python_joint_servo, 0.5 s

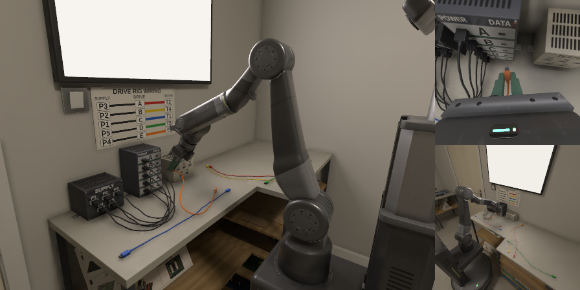R joints -4 25 91 9 31 -15, 616 -10 118, 53 12 -84, 22 -98 0, 13. Torso joints 330. Base. Camera -85 652 459, 56 -79 -25, -81 -59 2
arm.servo_j([-0.064, 0.443, 1.591, 0.160, 0.547, -0.268])
arm.gripper.move(0.013)
torso.move(0.330)
base.move(0.000, 0.000, 0.000)

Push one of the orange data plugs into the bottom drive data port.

arm.servo_j([-0.147, 0.617, 1.633, -0.169, 0.378, 0.268])
arm.gripper.move(0.000)
